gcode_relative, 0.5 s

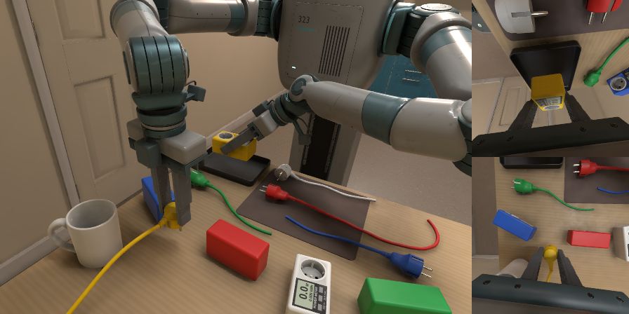R 686 -1 90, -7 -1 -100, 1 100 -1, 36. L 376 -105 72, 10 -72 -69, 99 15 -2, 60. Camera 956 313 434, -72 -50 -49, -59 80 5

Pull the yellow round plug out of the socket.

T1 G91 G1 X0.2 Y0.2 Z-15.9 A0.0 B0.0 C0.2 S0.0
T2 G91 G1 X2.1 Y-2.4 Z-15.8 A0.0 B-0.5 C0.2 S49.6
